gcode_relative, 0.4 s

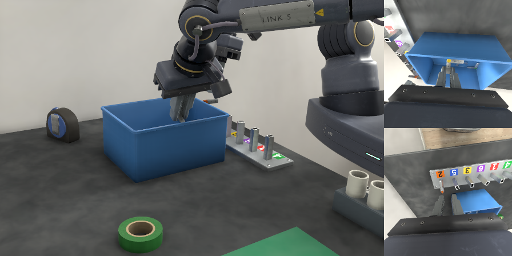R 448 -197 956, 26 11 -96, -14 99 8, 19. L 580 -56 953, -4 -49 -87, 99 7 -8, 9. Camera 884 676 1222, -39 -85 -35, -92 40 4

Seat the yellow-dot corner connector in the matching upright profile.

T1 G91 G1 X18.9 Y22.0 Z16.2 A6.4 B0.5 C-1.5 S19.4
T2 G91 G1 X-12.0 Y5.0 Z23.9 A-15.4 B3.9 C5.2 S0.0
